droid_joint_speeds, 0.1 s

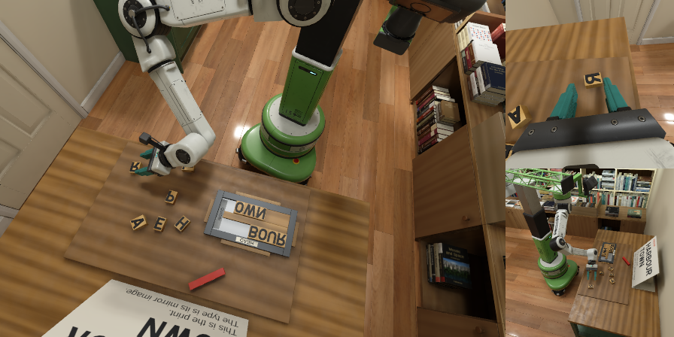R joints 68 80 -145 114 13 -91 -34, 733 -285 79, 34 -73 -59, -91 -42 1, 50. Torso joints 574. Base. Camera 862 155 794, -38 -16 -91, -49 87 6

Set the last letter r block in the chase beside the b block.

[0.01, 0.01, 0.00, 0.00, 0.00, 0.02, 0.00, 0.47, -0.002, 0.000, 0.000, 0.00]
